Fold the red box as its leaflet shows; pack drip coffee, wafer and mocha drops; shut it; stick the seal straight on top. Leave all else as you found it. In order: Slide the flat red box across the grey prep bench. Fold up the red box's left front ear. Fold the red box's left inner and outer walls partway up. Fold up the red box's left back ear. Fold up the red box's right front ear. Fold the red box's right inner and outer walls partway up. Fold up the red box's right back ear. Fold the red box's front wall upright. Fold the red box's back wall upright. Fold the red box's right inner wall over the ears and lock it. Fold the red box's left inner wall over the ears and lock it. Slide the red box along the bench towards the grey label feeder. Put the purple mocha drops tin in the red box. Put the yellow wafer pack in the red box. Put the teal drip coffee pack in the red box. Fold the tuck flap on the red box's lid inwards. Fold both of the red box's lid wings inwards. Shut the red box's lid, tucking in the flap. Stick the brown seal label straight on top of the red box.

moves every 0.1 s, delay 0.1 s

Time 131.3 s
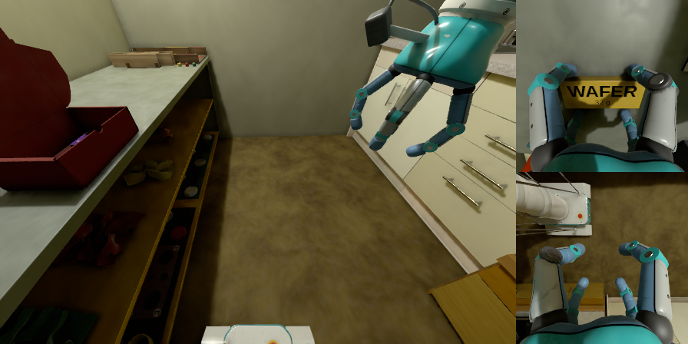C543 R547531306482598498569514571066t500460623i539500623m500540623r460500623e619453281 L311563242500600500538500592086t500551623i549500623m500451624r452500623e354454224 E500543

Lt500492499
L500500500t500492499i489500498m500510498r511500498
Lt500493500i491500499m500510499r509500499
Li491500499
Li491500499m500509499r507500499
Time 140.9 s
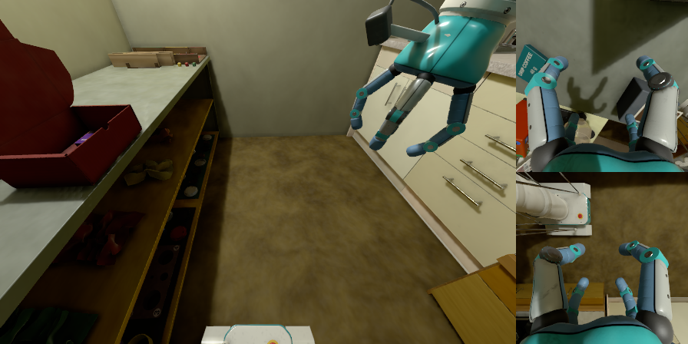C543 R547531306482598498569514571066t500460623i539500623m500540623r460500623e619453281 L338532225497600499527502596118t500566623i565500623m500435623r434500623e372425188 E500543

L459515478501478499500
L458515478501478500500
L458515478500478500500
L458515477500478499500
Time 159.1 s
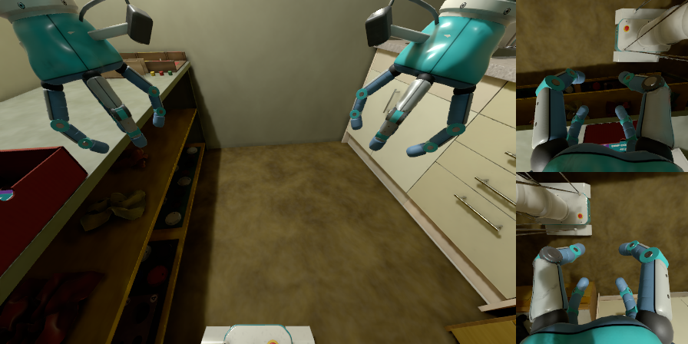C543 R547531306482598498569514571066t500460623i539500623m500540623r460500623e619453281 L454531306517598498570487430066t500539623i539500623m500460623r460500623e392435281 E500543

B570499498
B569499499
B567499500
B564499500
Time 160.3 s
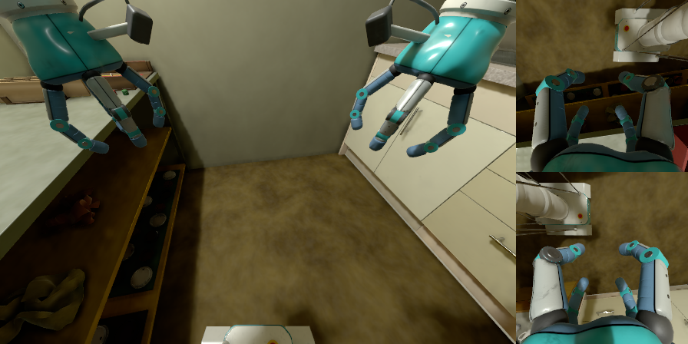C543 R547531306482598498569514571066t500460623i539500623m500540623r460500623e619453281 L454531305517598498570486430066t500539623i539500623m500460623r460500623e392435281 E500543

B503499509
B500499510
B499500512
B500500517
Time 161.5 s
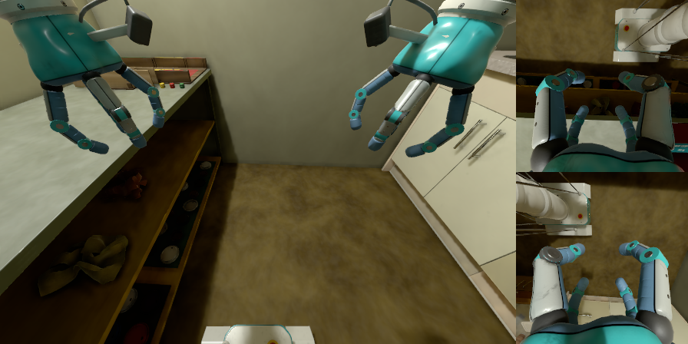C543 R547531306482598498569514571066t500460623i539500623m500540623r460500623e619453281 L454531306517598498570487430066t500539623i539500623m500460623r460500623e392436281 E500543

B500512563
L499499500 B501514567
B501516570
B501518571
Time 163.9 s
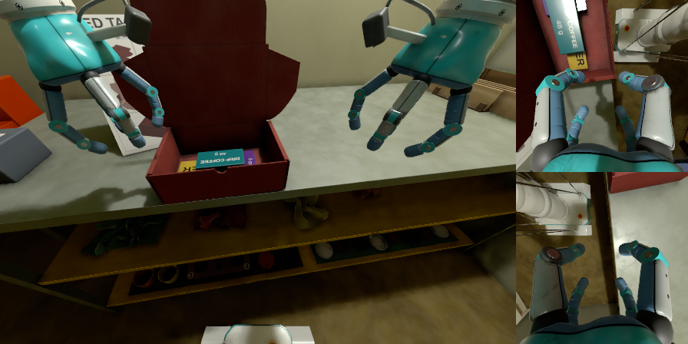C543 R547531306483598498569514571066t500460623i539500623m500540623r460500623e619453282 L454531306517598499571487431066t500539623i540500623m500460623r460500623e392435281 E500543

B498570521
R500498499 B498572515
B498573509
B497575504
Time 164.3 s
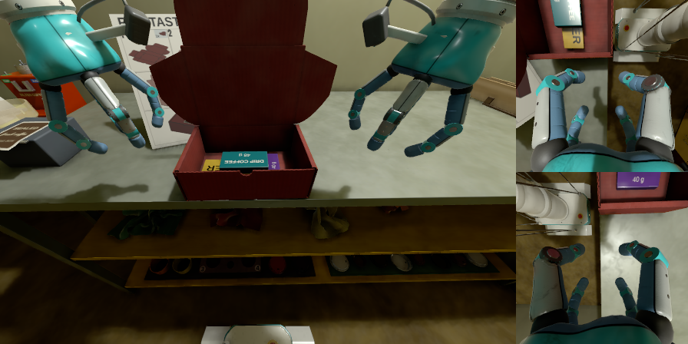C543 R547531306483598498569514571066t500460623i539500623m500540623r460500623e619453281 L454531305517598498570487430066t500539623i539500623m500460623r460500623e392435281 E500543

B496576498
B495576505
B494573528
L498499500
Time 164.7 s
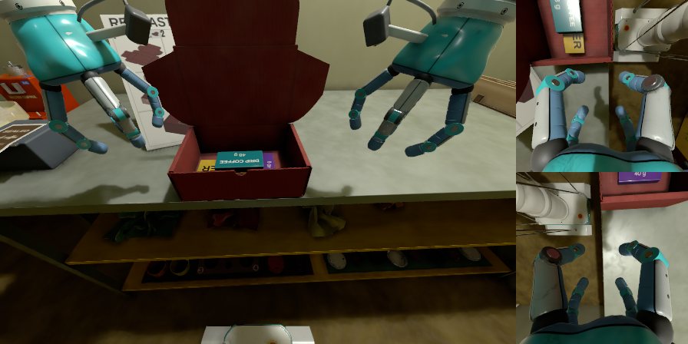C543 R547531306482598498569514571066t500460623i539500623m500540623r460500623e619453282 L454531306517599499570487430066t500539623i540500623m500460623r460500623e391436281 E500543

hold
hold
hold
hold
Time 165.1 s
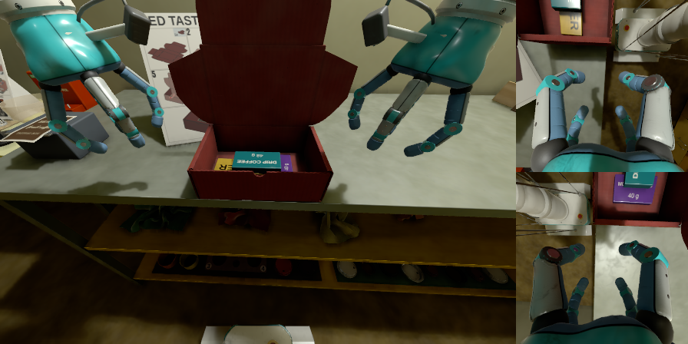C543 R547531306483598497569514571066t500460623i539500623m500540623r460500623e619453281 L454531306517598498570486430066t500539623i540500623m500460623r460500623e392435280 E500543

hold
hold
hold
hold
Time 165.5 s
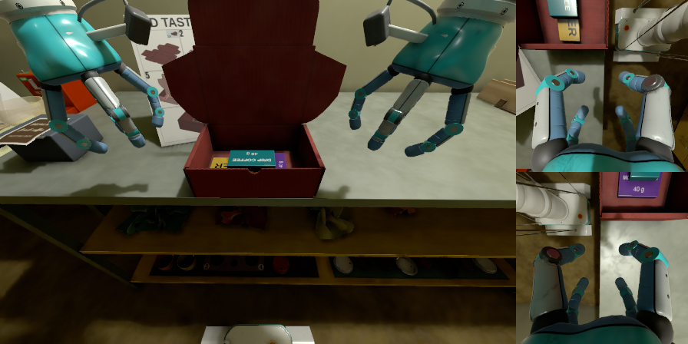C543 R546531306482598498569514571066t500460623i539500623m500540623r460500623e619453282 L454531306517598498571487430066t500539623i540500623m500460623r460500623e392435281 E500543

hold
R508491505495512504500t500501500i499500500m500499500r502500500 L501490502494488497500t500496500i495500500m500505500r505500500 B498500500
R513484512490524508500t500505499i493500499m500493499r507500499 L498482504489475494500
R504481521487526510500t500503500i497500500m500497500r503500500 L486481506486468492500t500495500m500505500
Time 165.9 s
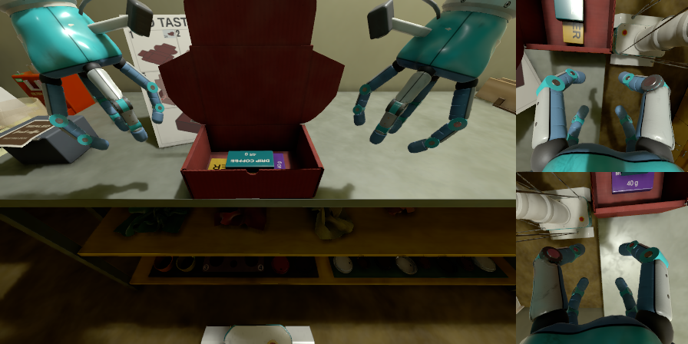C543 R548528309476597494579523557064t500461623i538500623m500538623r462500623e621453280 L453528307522597494581479446060t500537623i537500623m500463623r463500623e388436280 E500543

R512483523486528509500t500503500i495500500m500495500r505500500 L493483509486470491500t500499500i499500500m500502500r501500500
R524483515487530509500t500507499i490500498m500490498r511500498 L506480510486472492500t500496499i493500499m500507499r506500499
R523482511488530509500t500500501i501500501m500501501r499500501 L508479510486473492500t500498500i498500500m500502500r502500500
R514484514488528509500i503500501m500503501 L501481510486472492500t500497499i496500499m500504499r504500499e495500496
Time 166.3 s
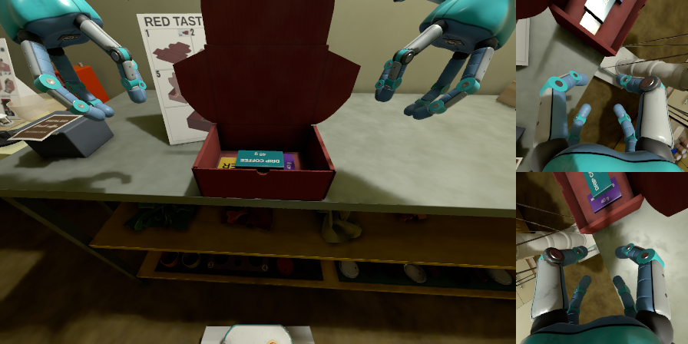C543 R555521317458590490590543513050t500467622i531500622m500531622r470500622e627453274 L453520311539591487591460491052t500533622i532500623m500468623r467500622e383438276 E500543

R510487518488527509500r494500501 L499482511486471492500t500500501i501500501m500499501r500500501e494499494
R508488518489526509500t500498500 L501481510486472493500e493499493
R505488518490525508500m500501500 L501481509486472493500r499500501e493500493
R501489519490524508500r499500500 L500481509485473493500e494500494
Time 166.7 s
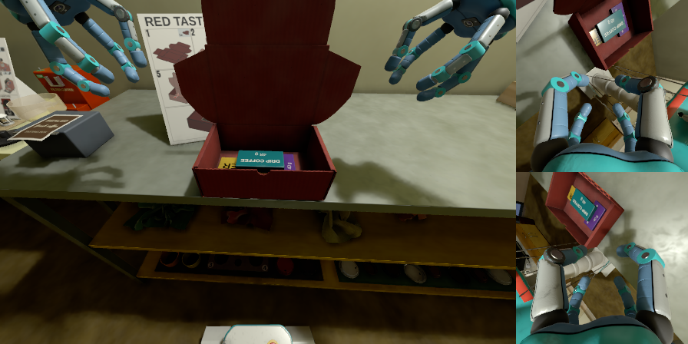C543 R559515325443582494580553470059t500464623i536500623m500536623r464500623e630454270 L454512316554583488580453538053t500533623i533500624m500467624r467500623e381437273 E500543

R498491520489524508500 L500483510483474493500e496500496
R497492520489523508500 L503485511482475493500e498501499
R497492519490523507500 L504486511481475493500e500501501
R497492519490523507500 L505487511479477493500
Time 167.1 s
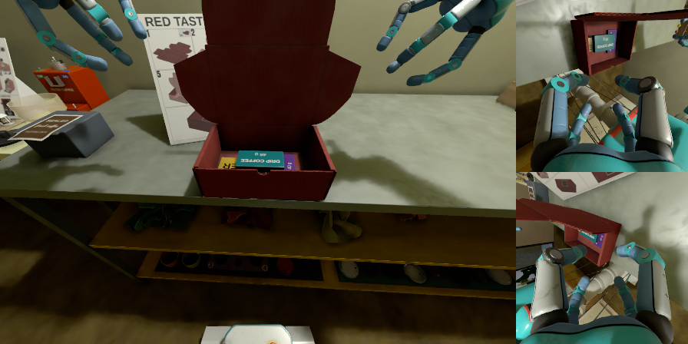C543 R557512334434575503556553437060t500463623i536500623m500536623r464500623e629455271 L455505321567573490553462576053t500533623i533500624m500467624r467500623e380437272 E500543

R497492519491522507500 L506488512478478493500
R498494512494514505500 L508489513477480493500
L509490513476481493500
R500498499 L510491514475482493500
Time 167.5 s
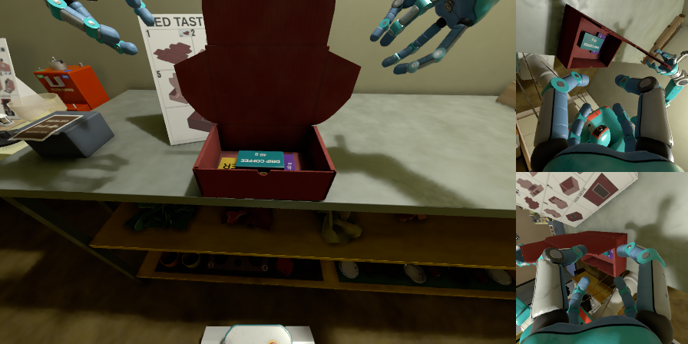C543 R557510340430570511537550422060t500463623i536500623m500536623r464500623e629455272 L458501327578562489522489597053t500533623i533500624m500467624r467500623e382440275 E500543

L510491514474482492500
L510492515473482492500
L511492515474483492500
L511492514474483492500e509505508
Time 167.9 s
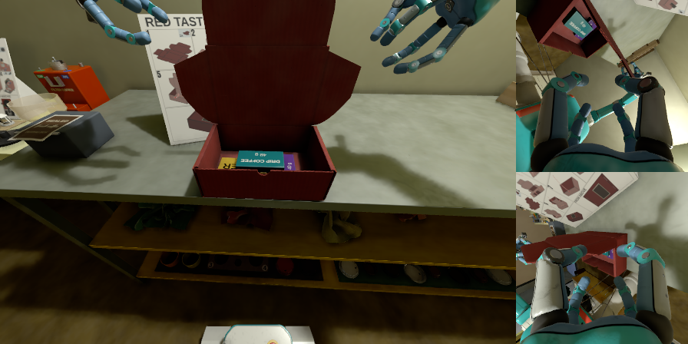C543 R557510339430570511538550422060t500463623i536500623m500536623r464500623e629455272 L463497334588547489497528596053t500533623i533500624m500467624r467500623e386444280 E500543

L510491514474482492500
L510491514474482492500
L510493513475484492500
L506495507485490495500
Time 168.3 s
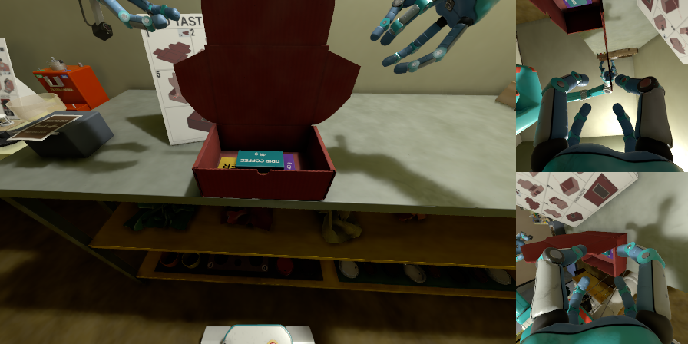C543 R557510339430570511538550422060t500463623i536500623m500536623r464500623e629455272 L468494340594533497481564575053t500533623i533500624m500467624r467500623e388446283 E500543

hold
L500498499500499500500
R499499499 L500499499500500500500
hold
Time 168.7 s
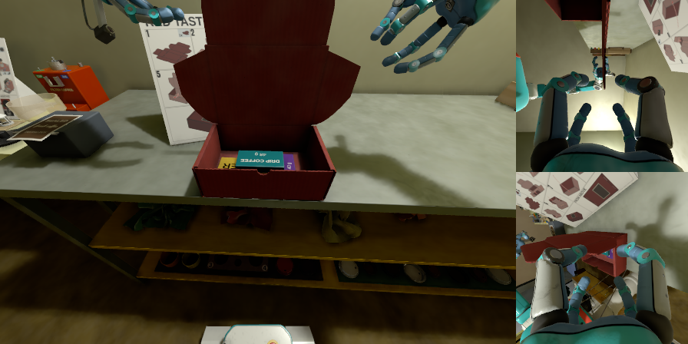C543 R557510339430570511538550422060t500463623i536500623m500536623r464500623e629455272 L468493341595531499479567571053t500533623i533500624m500467624r467500623e388446283 E500543

hold
hold
hold
R500498499 L500498498
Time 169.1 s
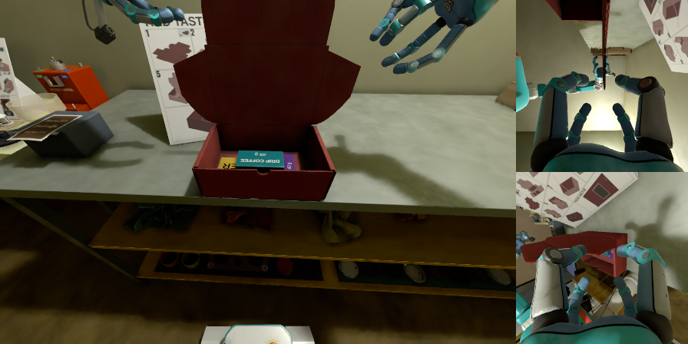C543 R556510340430570511538550422060t500463623i536500623m500536623r464500623e629455272 L468494341595531498479567571053t500533623i533500624m500467624r467500623e388446283 E500543

hold
L499498498
hold
L500498499
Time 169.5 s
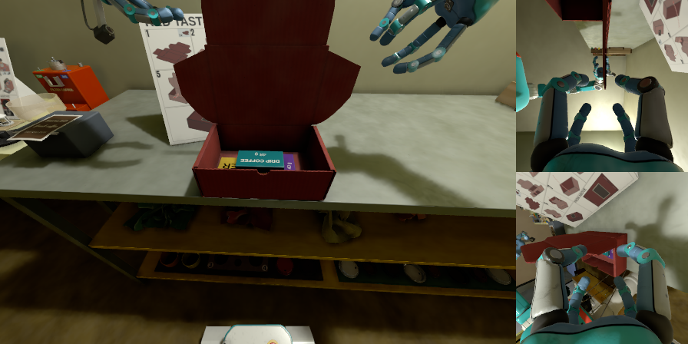C543 R556510340430570511538550422060t500463623i536500623m500536623r464500623e629455272 L468493341595531498479567571053t500533623i533500624m500467624r467500623e388446282 E500543

hold
L508501500t500491500i491500500m500510500r509500500
L522505502t500488500i487500500m500513500r512500500
L529507502499501500500t500494500i494500500m500506500r505500500
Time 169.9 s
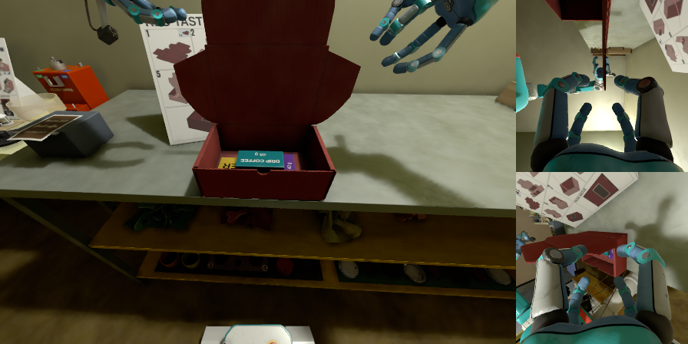C543 R556510340430571511538550422060t500463623i536500623m500536623r464500623e629455272 L472495341595531498479567571040t500527623i528500624m500473624r472500623e390447284 E500543

L527506502t500494499i493500499m500507499r506500499
L519504500t500494500i493500500m500507500r506500500
L513503499t500495500i494500500m500506500r505500500
L508501498t500495500i494500500m500506500r505500500
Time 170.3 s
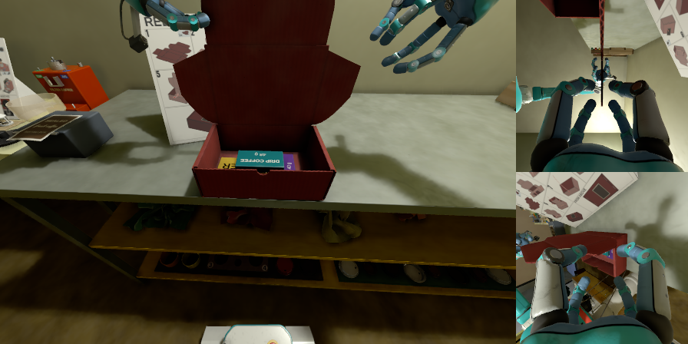C543 R556510340430570511538550422060t500463623i536500623m500536623r464500623e629455272 L482497342595531497480568571026t500520623i520500624m500480624r479500623e395449288 E500543

Lt500495500i493500499m500507499r506500500
L500499499t500495500i494500499m500506499
Lt500495500i494500500m500506500r505500500
L500499497504500500500t500495500i495500500m500505500r506500500
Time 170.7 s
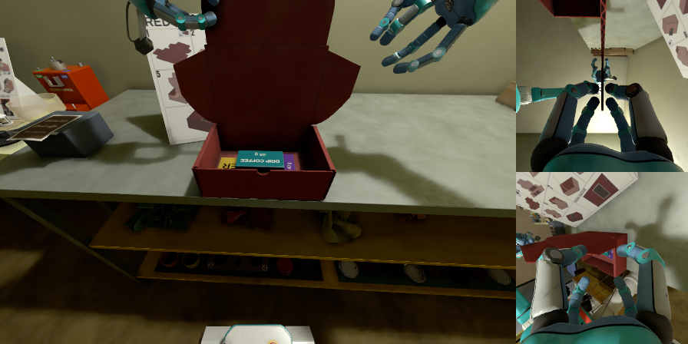C543 R556510340430570511538550422060t500463623i536500623m500536623r464500623e629455272 L482498342595531497480568571015t500515623i514500623m500486623r484500623e396450288 E500543

L500500494512500500500t500495500i495500500m500505500r506500500e493498496
L499501492518501500500t500495500i494500500m500506500r506500500
L499501491519501499500t500495500i494500500m500506500r506500500
L500502491519501499500t500500499i500500499m500506500r501500499
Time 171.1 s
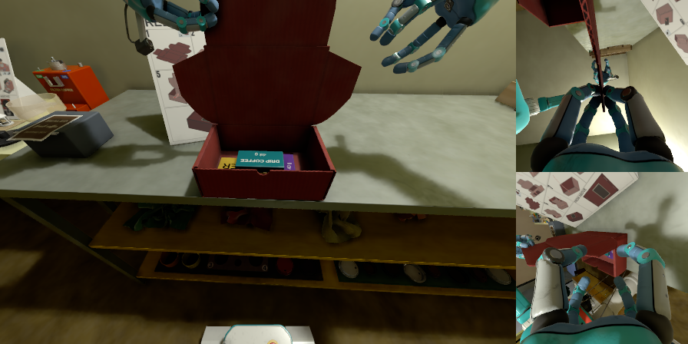C543 R556510340430570511538550422060t500463623i536500623m500536623r464500623e629455272 L482498339595530503481551584004t500509624i510500624m500492624r488500625e391450286 E500543

L500503492519501500500t500495497i491500495m500508495r510500494
L500504492519501500500t500486491i479500486m500520486r524500484
L500505492519501500500t500478485i469500476m500529475r535500473
L499507493519501500500t500477484i467500472m500530473r537500470
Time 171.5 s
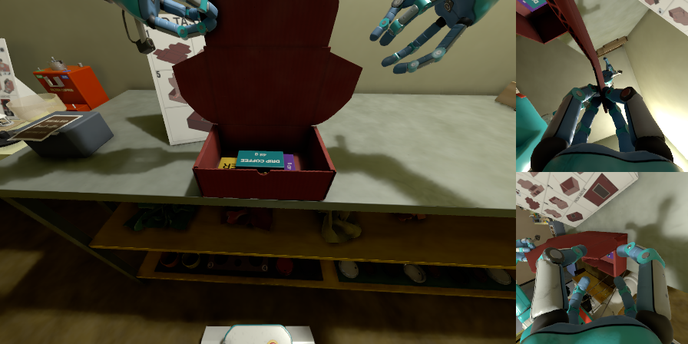C543 R556510340430570511538550422060t500463623i536500623m500536623r464500623e629455272 L482499336595528510482525595000t500508622i509500623m500495623r488500624e386455283 E500543

L499508494519501500500t500478484
L500508495520501500500m500529474r534500472
L500507495520501500500
L499507495520501501500
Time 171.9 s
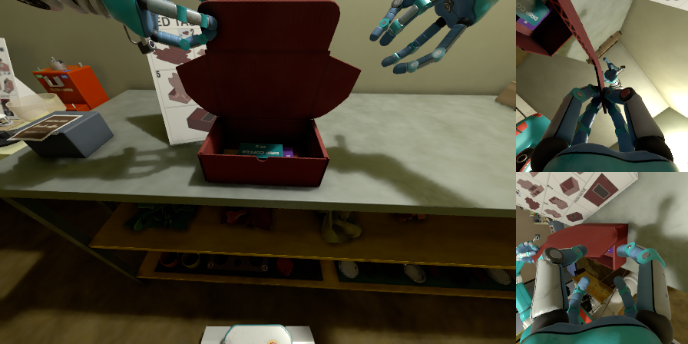C543 R556510340430570511538550422060t500463623i536500623m500536623r464500623e629455272 L482502334596524516484497599000t500507622i508500623m500495622r490500623e381462280 E500543

L500507495519501501500
L500507496519501501500
L500507496520501501500
L500507497520501501500
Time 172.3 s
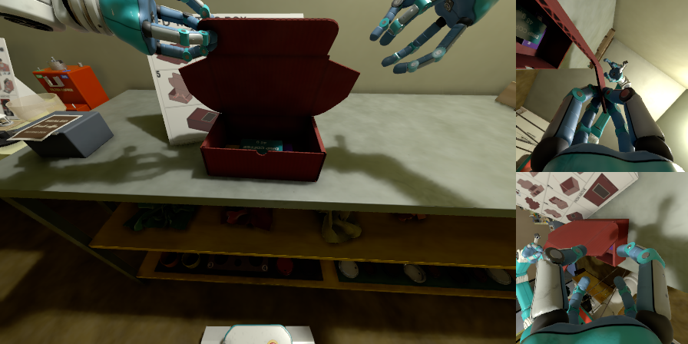C543 R556510340430570511538550422060t500463623i536500623m500536623r464500623e629455272 L482506333595521521485470594000t500507622i508500623m500495622r490500623e378471277 E500543

L500507497520501501500
L500507498520500501500
L500507498520500502500
L500507498520501502500
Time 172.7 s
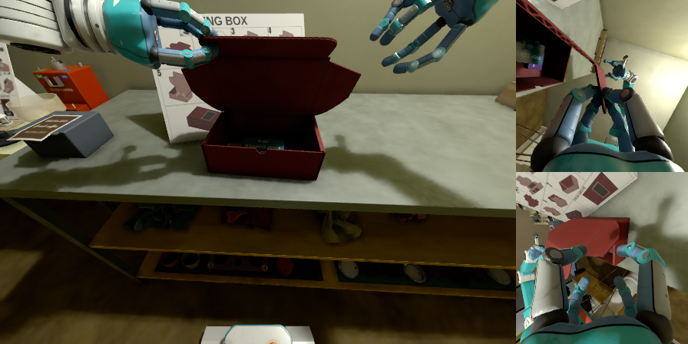C543 R556510340430570511538550422060t500463623i536500623m500536623r464500623e629455272 L482509332595515526487444582000t500507622i508500623m500495622r490500623e377481274 E500543

L501507499520501502500
L501507500520500502500
L500507500520499502500
L500507500519499503500e502518494
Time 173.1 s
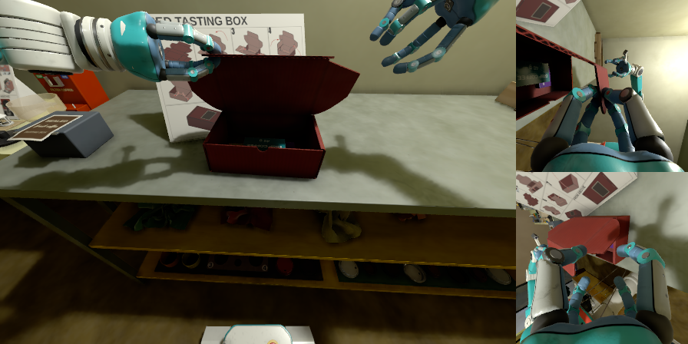C543 R556510340430570511538550422060t500463623i536500623m500536623r464500623e629455272 L482512332595509529489423562000t500506622i508500623m500494623r489500623e377492271 E500543

L500506501519500503500e503515495
L500505502518500503500
L500505502516499503500
L500504501515499502500t500480486i468501473r534501472
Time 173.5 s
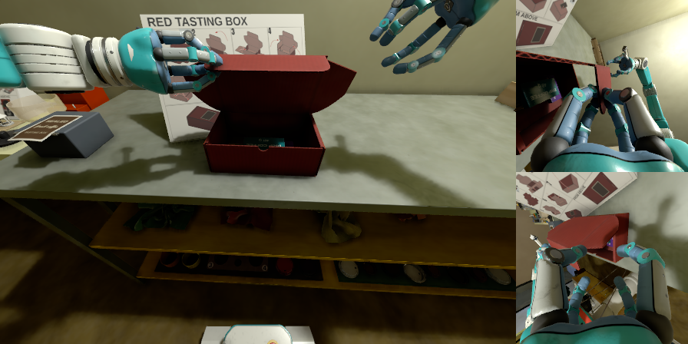C543 R556510340430570511538550422060t500463623i536500623m500536623r464500623e629455272 L482515333595505532491409541000t500506622i508500623m500494623r490500623e379499268 E500543

L500504502515499502500
L501504502514499503500
L501504502514499503500
L500503501511499502500
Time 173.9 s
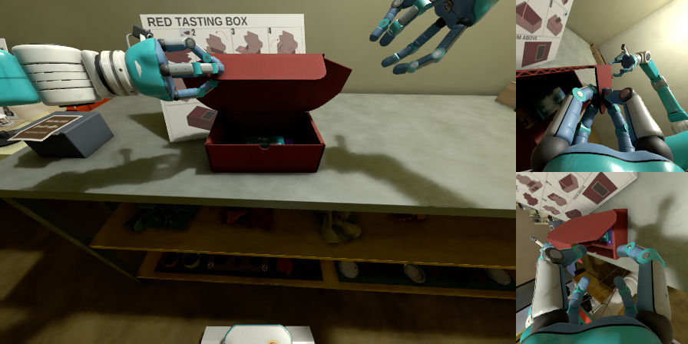C543 R556510340430570511538550422060t500463623i536500623m500536623r464500623e629455272 L482517334594500533493402521000t500506622i508500623m500494623r490500623e381506266 E500543

L500500500506499501500
hold
hold
hold
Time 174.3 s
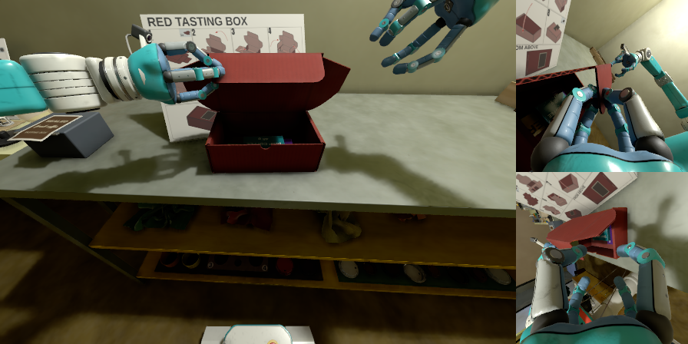C543 R556510340430570511538550422060t500463623i536500623m500536623r464500623e629455272 L482518335594499534493402516000t500506622i508500623m500494623r490500623e382508265 E500543

hold
L500499499
L500498499499500501500
L500495496493501500500
L500492493486502499500
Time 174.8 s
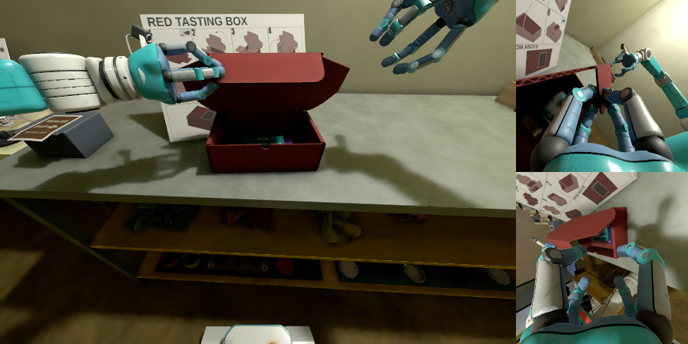C543 R556510340430570511538550422060t500463623i536500623m500536623r464500623e629455272 L482517334594500534493402519000t500506622i508500623m500494623r490500623e381506265 E500543

L500490492482502498500t500481486m499531473
L499489493481501497500
L499490494482501497500
L500490496482501498500
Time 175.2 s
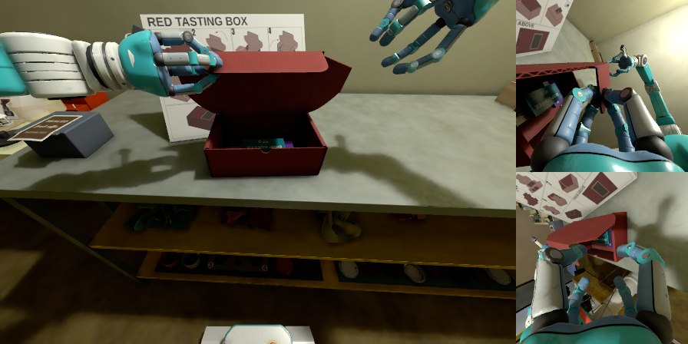C543 R556510340430570511538550422060t500463623i536500623m500536623r464500623e629455272 L482514332595504531489411544000t500506622i508500623m500494623r490500623e378498267 E500543

L500490497482501498500
L500490498482501497500
L500491498483500497500
L500491499484500497500
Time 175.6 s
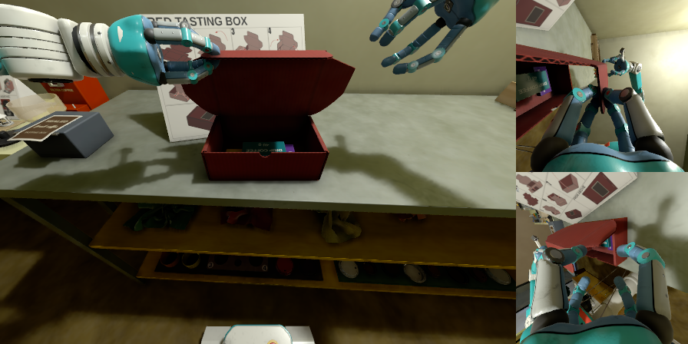C543 R556510340430570511538550422060t500463623i536500623m500536623r464500623e629455272 L482510331596507528486427567000t500506622i508500623m500494623r491500623e376490270 E500543

L500491500485500497500
L500492500486499497500
L500492500487499497500
L500492500488500497500t500485490i474500481m500525481r526500481
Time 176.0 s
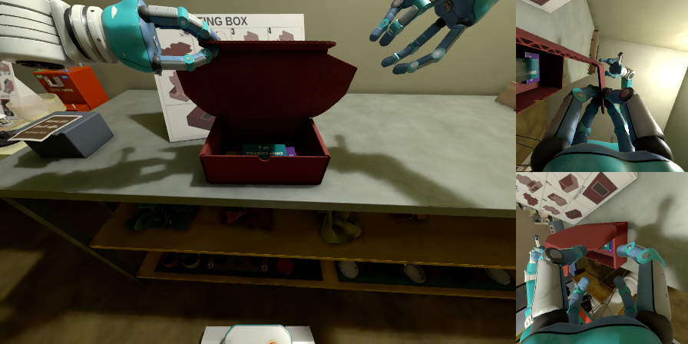C543 R556510340430570511538550422060t500463623i536500623m500536623r464500623e629455272 L482507331596509528482445581000t500507622i507500623m500494623r491500623e376485272 E500543

L500494500492500498500t500495497i490500495m500509495r510500495
L500497499t500501500i501500500m500499500r499500500
Lt500502500i502500500m500498500r498500500
Lt500503500i503500500m500497500r497500500
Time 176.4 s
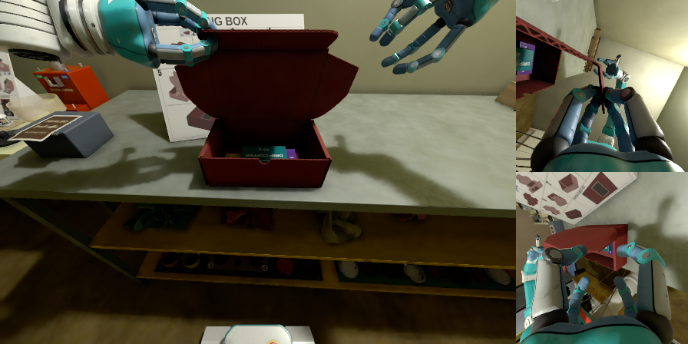C543 R556510340430570511538550422060t500463623i536500623m500536623r464500623e629455272 L482506331596510527481454586002t500509623i509500623m500493623r489500624e376483272 E500543

Lt500503499i504500499m500496499r496500499
Lt500513500i514500499m500485499r488500499
Lt500523500i524500499m500476499r477500498
Lt500519501i521500500m500479501r478500499
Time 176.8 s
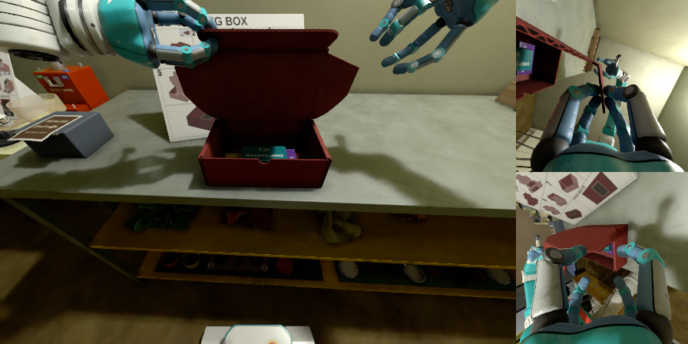C543 R556510340430570511538550422060t500463623i536500623m500536623r464500623e629455272 L482506331596510527481453586018t500517622i516500622m500485622r483500623e376483272 E500543

Li513500501m500487501r487500500
Lt500503500i504500501r497500501
hold
L496498498
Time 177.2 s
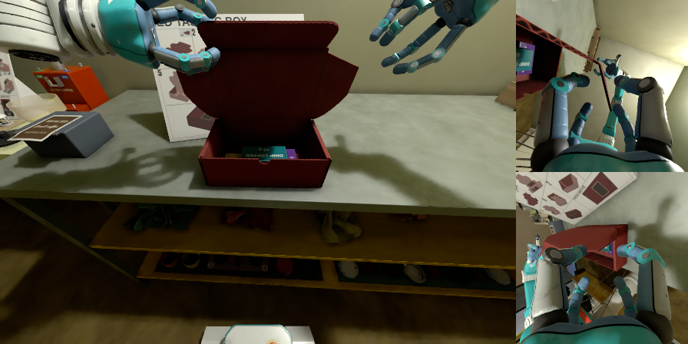C543 R556510340430570511538550422060t500463623i536500623m500536623r464500623e629455272 L482506331596510527481453586049t500532623i532500623m500469623r467500623e376483272 E500543

L478497492501500500500
L459497488502500500500e474487474
L451499491502500501500e476485474
L456501499501501503500t500501500i501500500m500499500r499500500
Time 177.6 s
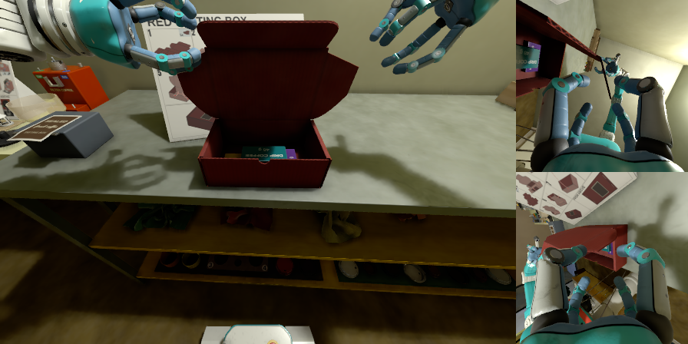C543 R556510340430570511538550422060t500463623i536500623m500536623r464500623e629455272 L470506328596509527481452585049t500532623i532500623m500469623r468500623e368479264 E500543

L472502506501504508500
L488502509502506513500t500502500i502500500m500498500r498500500
L495501509503506515500t500501500
L496501509503506516500t500501500m500498500
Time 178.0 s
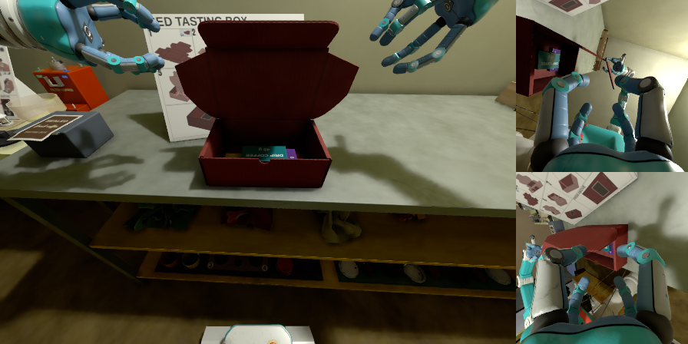C543 R556510340430570511538550422060t500463623i536500623m500536623r464500623e629455272 L460507330595522522493448585052t500533623i533500623m500468623r467500623e368469265 E500543

L496502509502506516500i501500500r499500500
L497502509502506516500t500502500i501500500m500498500r499500500
L497502510503506516500i501500500r499500500
L497501510503506516500i502500500m500498500r498500500
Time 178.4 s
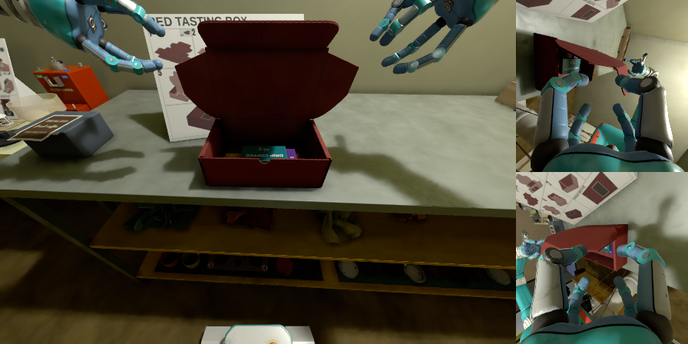C543 R556510340430570511538550422060t500463623i536500623m500536623r464500623e629455272 L458509335589544515513446583055t500534623i534500623m500466623r466500623e373459271 E500543

L497501509502506516500
L496501509502505516500t500501500i502500500r498500500
L497502509503506515500m500499500
L497501508503506514500
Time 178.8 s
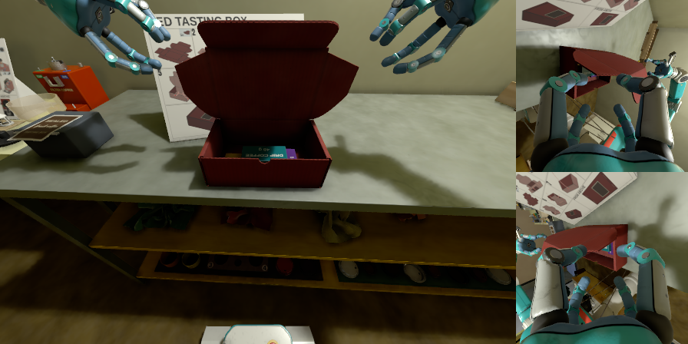C543 R556510340430570511538550422060t500463623i536500623m500536623r464500623e629455272 L456511339577563509533448579058t500536623i536500623m500464623r464500623e379452277 E500543

L498500505501503509500
L499499501500501504500
hold
hold
